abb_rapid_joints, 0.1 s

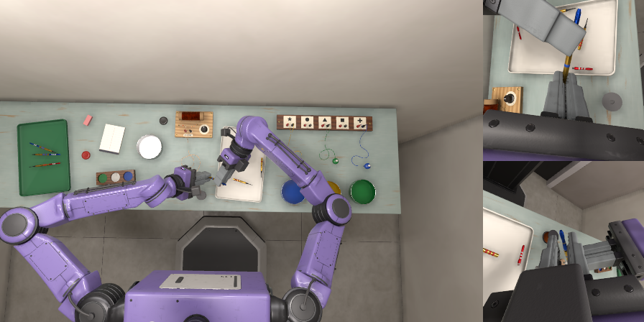R joints 64 29 112 84 -13 -123 -114, 405 -30 140, -70 46 -54, -21 59 78, 15. L joints 91 54 77 131 58 47 -35, 419 22 117, 26 -60 -75, -89 15 -43, 6. Torso joints 723. Base. Camera 341 -89 1169, 13 -1 -99, 2 -100 1
T_ROB_R: MoveAbsJ [64.0,29.1,112.0,84.5,-13.3,-122.6,-114.2], vmax, fine, tool0;
T_ROB_R: g_MoveTo 14.9;
T_ROB_L: MoveAbsJ [90.8,53.7,77.0,130.9,58.2,47.0,-35.5], vmax, fine, tool0;
T_ROB_L: g_MoveTo 5.6;
Set_torso [722.9];
Set_base [0.0,0.0,0.0];

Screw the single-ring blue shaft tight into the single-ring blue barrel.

T_ROB_R: MoveAbsJ [51.1,43.2,124.1,108.5,-42.1,-92.7,-120.3], vmax, fine, tool0;
T_ROB_L: MoveAbsJ [90.8,53.7,76.9,130.9,58.0,47.1,-35.4], vmax, fine, tool0;
T_ROB_L: g_MoveTo 0.0;
